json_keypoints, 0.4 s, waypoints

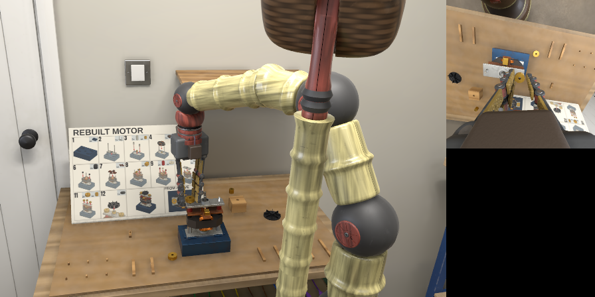R 533 144 183, 0 -1 -100, 0 100 -1, 28. Base. Camera -439 520 766, 83 -40 -39, -42 -91 5
{"arm": {"points": [533.1, 145.3, 302.5, 533.1, 120.0, 182.8, 533.1, 168.0, 182.3]}, "base": [0.0, 0.0, 0.000]}

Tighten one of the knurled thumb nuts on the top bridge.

{"arm": {"points": [533.1, 145.0, 302.6, 533.2, 126.4, 182.8, 533.3, 161.3, 182.5]}, "base": [-0.1, -0.1, 0.000]}
